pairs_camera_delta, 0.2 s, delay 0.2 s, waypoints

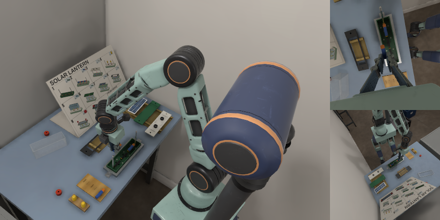R -221 168 1102, -6 57 82, 85 45 -26, 12. Base. Camera 1025, 15 -70 -70

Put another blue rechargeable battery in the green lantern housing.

position x=+28 y=+15 z=+32 rotation rx=-0.3 ry=+0.6 rz=+0.1 grip=-12 | base forward=+0 left=+0 turn_left=+0.0
